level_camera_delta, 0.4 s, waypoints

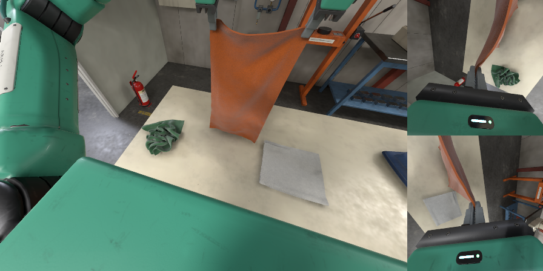R 277 133 437, 14 89 44, 27 -46 85, 3. L 30 140 516, 14 89 43, -26 45 -85, 3. Base. Head 17 54. Camera 1491, 0 82 58, 100 0 0

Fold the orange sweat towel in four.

R490542461489499503501 L485541462488500503501 B500500500
